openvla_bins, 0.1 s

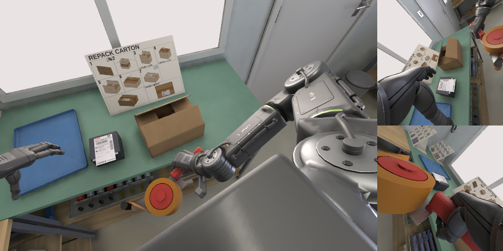R -28 158 638, -9 52 85, -87 -46 19, 0, tips 6 27 95, 16 28 86, 5 23 73, -7 21 69, -16 22 67. L -379 124 470, 0 56 83, -46 73 -50, 81, tips 13 27 94, 18 -105 94, 3 -106 95, -11 -106 92, -25 -102 74. Base. Head -32 56. Camera 1577, 0 -57 -82

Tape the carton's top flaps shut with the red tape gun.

128 128 128 128 128 128 0 128 128 128 128 128 128 128 128 128 128 128 128 128 128 128 128 128 128 128 128 128 255 128 128 128 128 128 128 128 128 128 128 128 128 128 128 128 128 128 128 128 128
